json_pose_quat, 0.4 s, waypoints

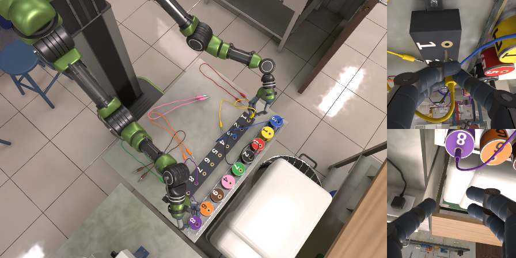R 837 -339 222, 53 -2 -85, -24 96 -17, 36, tips 0 -27 146, 12 26 147, -12 26 146. L 744 244 103, 6 -67 -74, 99 -6 13, 0, tips 0 10 145, 12 2 143, -12 -13 147. Base. Camera 855 -362 1369, -21 26 -94, 76 65 1
{"right": {"position": [0.837, -0.339, 0.222], "rotation": [0.272, -0.141, 0.950, -0.051], "gripper": 0.036, "thumb": [0.000, -0.027, 0.146], "index": [0.012, 0.026, 0.147], "middle": [-0.012, 0.026, 0.146]}, "left": {"position": [0.744, 0.244, 0.103], "rotation": [0.288, 0.695, 0.622, -0.216], "gripper": 0.000, "thumb": [0.000, 0.010, 0.145], "index": [0.012, 0.002, 0.143], "middle": [-0.012, -0.013, 0.147]}, "base": [0.000, 0.000, 0.000]}

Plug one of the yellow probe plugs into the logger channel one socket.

{"right": {"middle": [-0.012, 0.026, 0.147]}, "left": {"position": [0.744, 0.242, 0.104], "rotation": [0.287, 0.696, 0.622, -0.215], "thumb": [0.000, 0.002, 0.142], "middle": [-0.012, 0.001, 0.141]}}
